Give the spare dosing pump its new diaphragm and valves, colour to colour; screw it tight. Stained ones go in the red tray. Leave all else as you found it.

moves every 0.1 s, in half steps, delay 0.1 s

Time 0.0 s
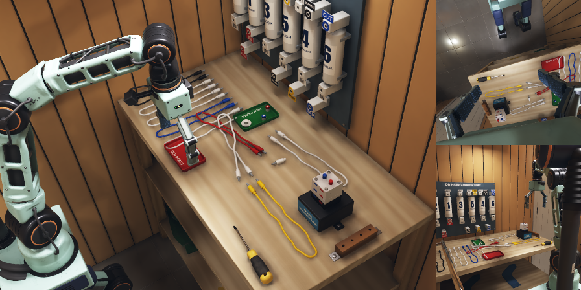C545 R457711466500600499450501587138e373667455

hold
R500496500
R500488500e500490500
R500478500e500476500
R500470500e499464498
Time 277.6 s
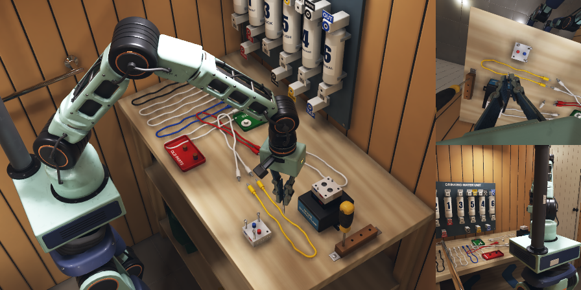C545 R513762460501600500412501547007e445634455

R440546483499504503500
R470528491
hold
R500500500
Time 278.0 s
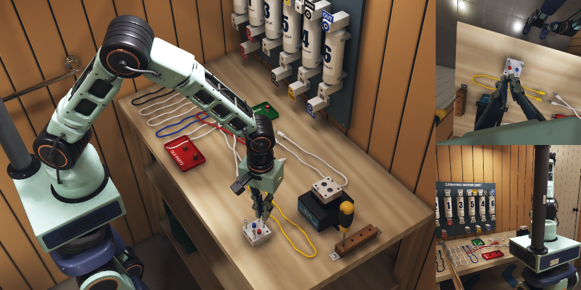C545 R505768457500600500413500548007e444634454

hold
hold
R510506498
R518512496
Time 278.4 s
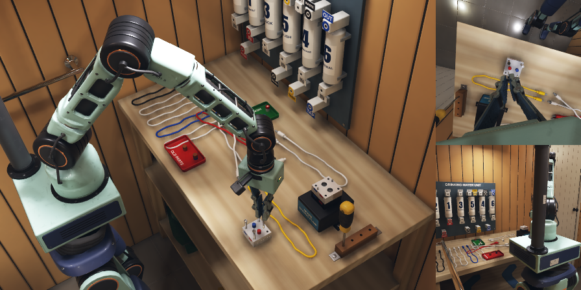C545 R506769457500600500412500548007e445634454

R514516496
R505516498
R502514499
R500514500
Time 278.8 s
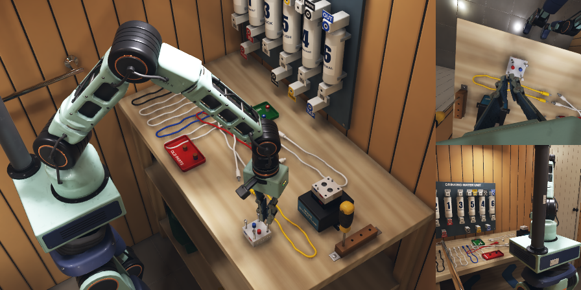C545 R508772456500600500412500548007e448637453

R498510501
hold
hold
hold
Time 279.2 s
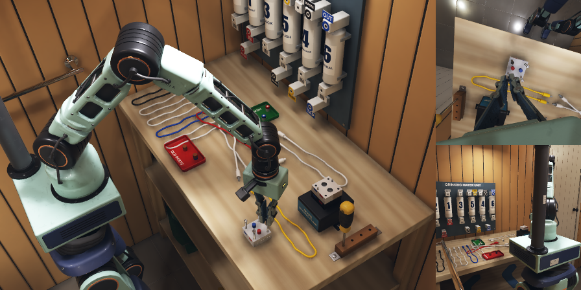C545 R507773457500600500412500548007e448637453

R500514500
R500528500
R502528499
R502516499
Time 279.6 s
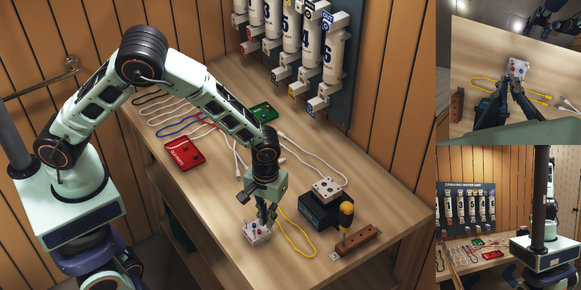C545 R507778457500600500412500548007e451640453

R500506500
R500502500502500499512
hold
R500502500500500500500
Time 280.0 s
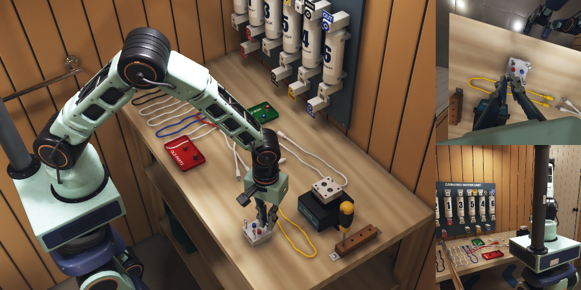C545 R508779456500600501412500548020e451640452

R498500501
hold
hold
hold
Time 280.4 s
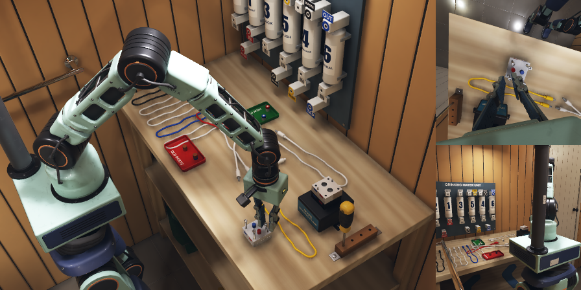C545 R507779457500600500412500548019e451640453

R500484500
R503464501500502500500
R517440508500506500500
R533428516500512500540
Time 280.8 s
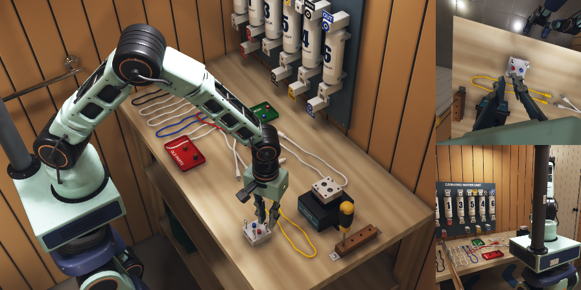C545 R508773457500600500413500549019e449638453

R560438528500522500540
R582460536500530500540
R596478543501534502540
R598488544500534500538
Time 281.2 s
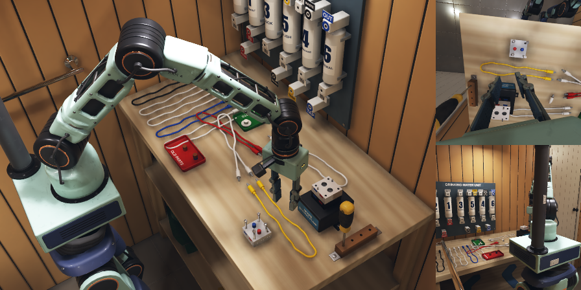C545 R522761463500600500424500564045e450638458

R596490543500534500500
R592490540499534498500
R578492533499528498500
R560494526501520497500
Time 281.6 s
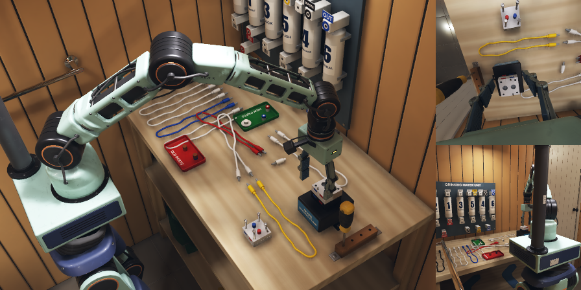C545 R544759474499600500444499583076e464654466

R534496513501512497500
R511498504
hold
hold
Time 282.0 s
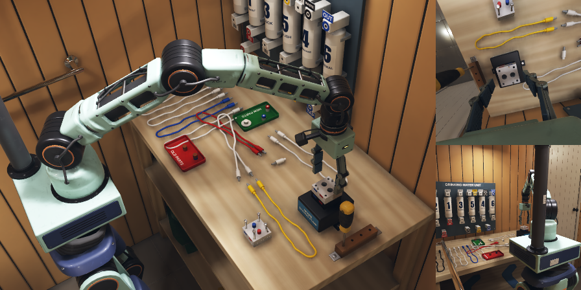C545 R548758476500600500449500586076e466658468

R502520499
R502538499
R500548500
R500542500
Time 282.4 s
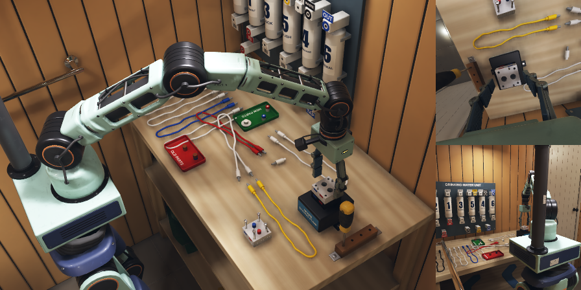C545 R549765476500600500449500586076e468660468

R501526502
hold
R500500500
R500498500500500500460
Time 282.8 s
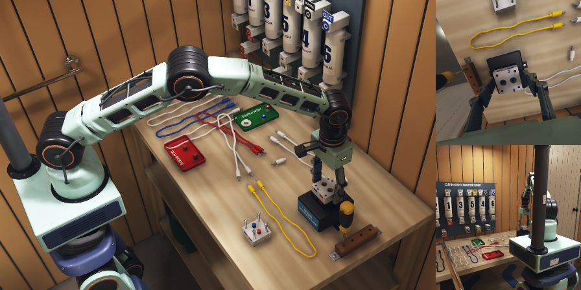C545 R549769476500600500449500586076e469662468

R500500500500500500460
R500500500500500500460
R500500500500500500460
R500500500500500500460
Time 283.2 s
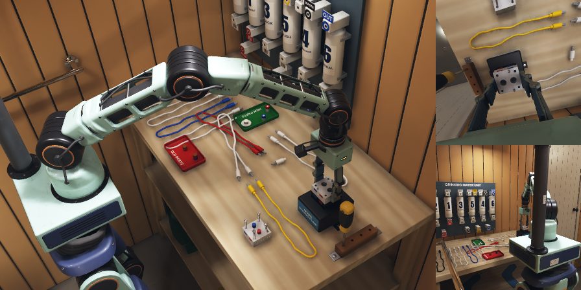C545 R549768476500600500449500586057e469662468

R500500500500500500490
R500500500500500500490
R500500500500500500490
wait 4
R500464500
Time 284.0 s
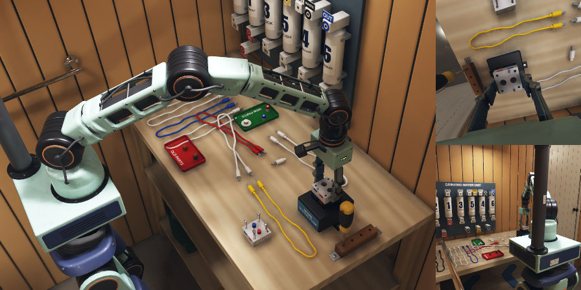C545 R549768476500600500449500586057e469662468

R495434504
R471436528
R442464556
R426504574
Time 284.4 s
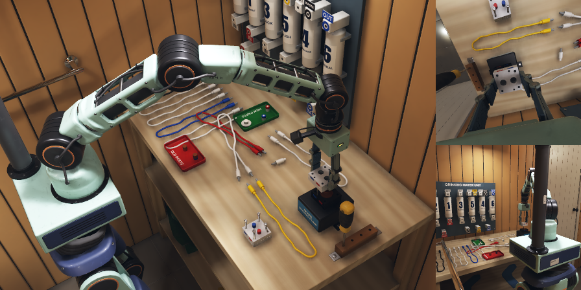C545 R542757482501600501449500586057e462651470

R421538579
R428570571
R441586559
R462596538500500500500
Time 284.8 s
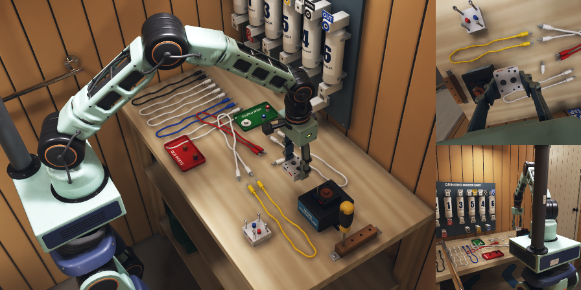C545 R527771497500600500449500586057e458648478

R483594516
R493578505
R500552500
R500530500
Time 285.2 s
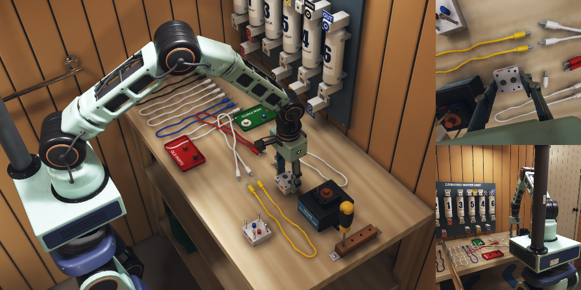C545 R524788499500600500449500586057e464656481

R502518499
hold
R500504500500500500517
hold
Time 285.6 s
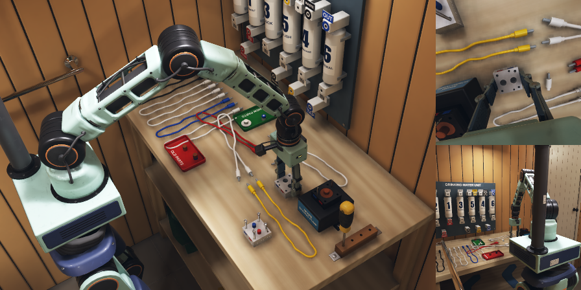C545 R524790499500600501449500586058e465657481

hold
hold
hold
hold
R500470500
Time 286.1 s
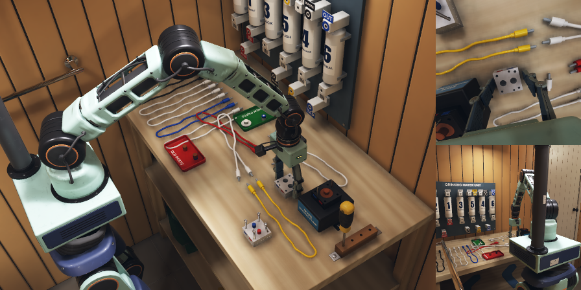C545 R524790499500600500449500586074e465657481

R500440500
R501416497
R504410494
R518410481
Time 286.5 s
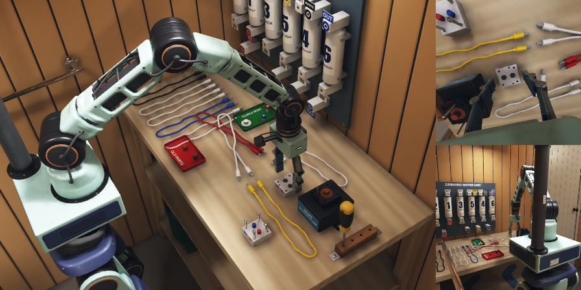C545 R525779499501600500449500586074e460650480

R533416466501500502460
R550436450501500502460
R562460438500500500460
R572480431500500500464
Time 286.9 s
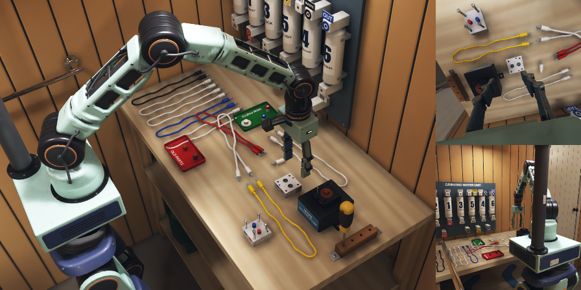C545 R533760490500600500449500586055e458647473

R572490431
R558506444
R540516461
R518512481
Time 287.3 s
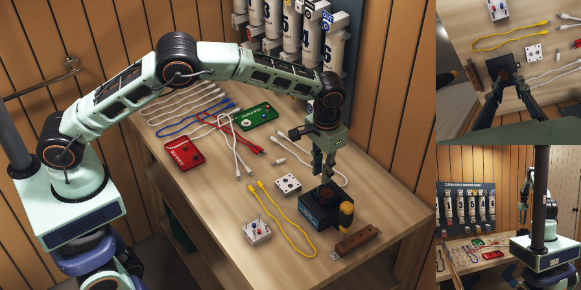C545 R547759477500600501449499586026e466657468

hold
hold
hold
R501518502
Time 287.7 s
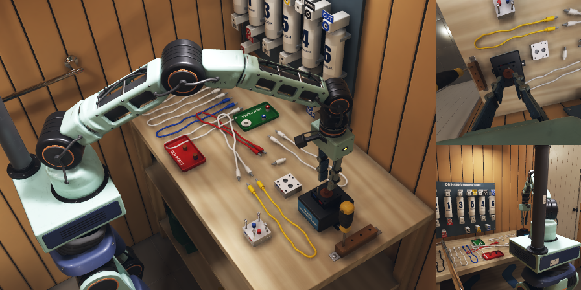C545 R548760476500600501449500586026e466658468

R501534502
R501540502498500501500
R500536500
R500530500
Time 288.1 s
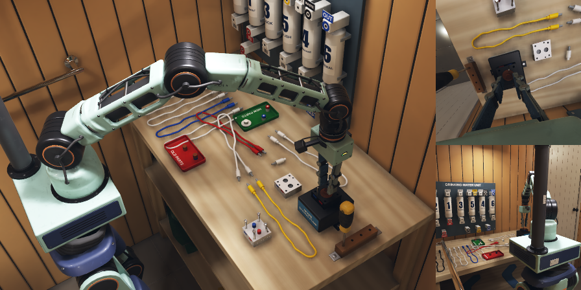C545 R549767476500600500448500586026e468661469

R500524500
R500514500
hold
R500508500500500500490
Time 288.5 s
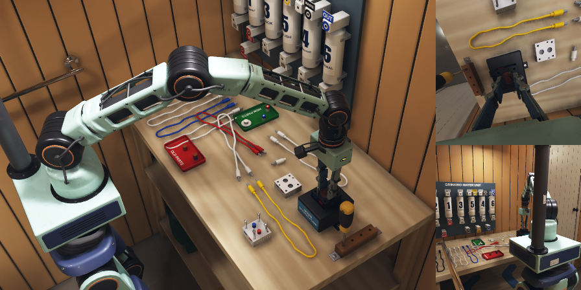C545 R549770476500600500449500586026e469663469

R500508500500500500490
R500508500500500500490
R499506498500502500484
hold
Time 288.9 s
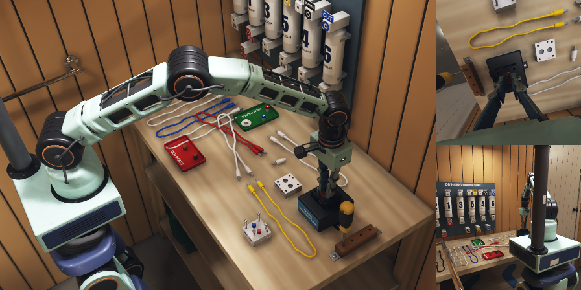C545 R549770476500600500448500586015e469662469

hold
hold
hold
hold
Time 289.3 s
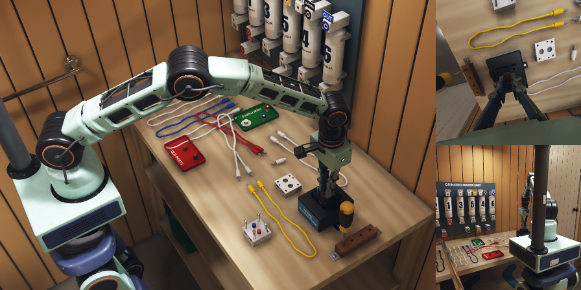C545 R549770476501600500449500586014e469662468

hold
R500468500
R496432502
R475414513
R448428530
